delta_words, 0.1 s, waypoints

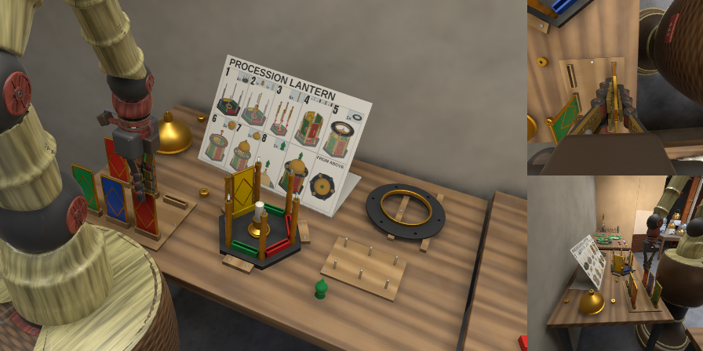R -235 787 856, -2 100 -4, -43 -5 -90, 5. Base. Camera 929, 3 65 76, 100 -4 0

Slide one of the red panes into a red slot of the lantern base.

R right 4 up 45 away 2 tipaway 0 close 5 B500500500
